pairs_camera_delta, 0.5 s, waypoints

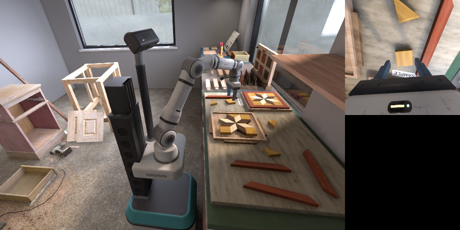R 421 -132 1187, 5 85 53, -15 -52 84, 68. Base. Camera 630, -5 -84 -54

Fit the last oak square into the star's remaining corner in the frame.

position x=+1 y=-1 z=+5 rotation rx=+0.4 ry=-0.4 rz=-0.3
